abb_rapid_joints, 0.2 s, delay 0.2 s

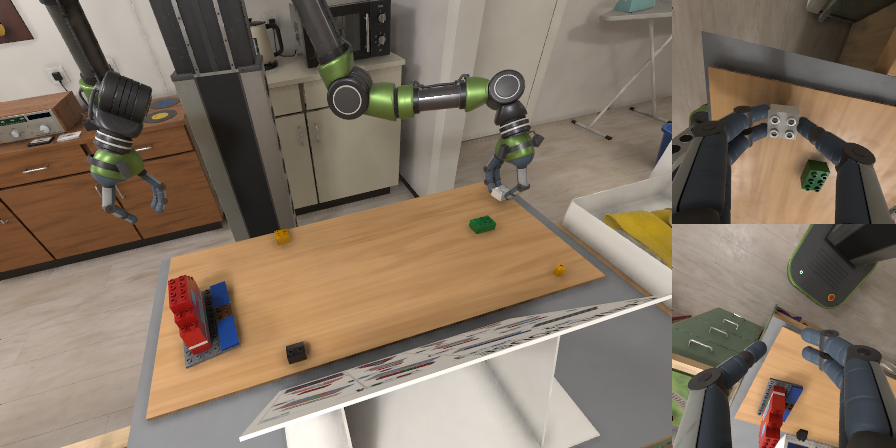R joints -32 -21 136 -41 -104 -112, 318 -152 140, 0 0 -100, -65 76 0, 37, tips 0 -28 146, 12 27 146, -12 27 146. L joints 70 15 82 33 -74 122, 312 687 43, 0 0 -100, 97 26 0, 25, tips 0 20 144, 12 -22 146, -12 -22 146. Torso joints 728. Camera 941 230 547, -76 4 -64, 13 99 -9
T_ROB_R: MoveAbsJ [-32.4,-21.3,135.5,-40.9,-103.5,-111.9], vmax, fine, tool0;
T_ROB_R: g_MoveTo 37.4;
T_ROB_R: Set_thumb [0.0,-27.7,145.5];
T_ROB_R: Set_index [11.5,26.7,146.3];
T_ROB_R: Set_middle [-11.5,26.9,146.4];
T_ROB_L: MoveAbsJ [69.9,14.7,81.9,33.2,-74.0,122.2], vmax, fine, tool0;
T_ROB_L: g_MoveTo 25.1;
T_ROB_L: Set_thumb [0.0,20.3,143.6];
T_ROB_L: Set_index [11.5,-22.0,145.9];
T_ROB_L: Set_middle [-11.5,-22.0,145.7];
Set_torso [727.8];

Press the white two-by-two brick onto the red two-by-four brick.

T_ROB_R: g_MoveTo 37.3;
T_ROB_R: Set_thumb [0.0,-27.3,145.3];
T_ROB_R: Set_index [11.5,26.8,146.3];
T_ROB_R: Set_middle [-11.5,26.4,146.3];
T_ROB_L: MoveAbsJ [62.7,5.6,100.3,32.2,-82.1,126.9], vmax, fine, tool0;
T_ROB_L: g_MoveTo 10.5;
T_ROB_L: Set_thumb [0.0,-7.0,130.5];
T_ROB_L: Set_index [11.5,1.5,136.9];
T_ROB_L: Set_middle [-11.5,1.5,136.8];
